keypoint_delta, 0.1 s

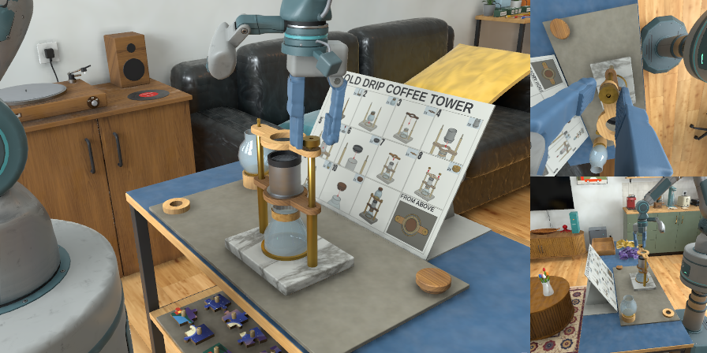R 45 281 808, -6 100 0, -99 -6 -12, 35. Base. Camera 542, -2 39 92, 100 4 0

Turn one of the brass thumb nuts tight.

R503500497490500518512499464 B500500500
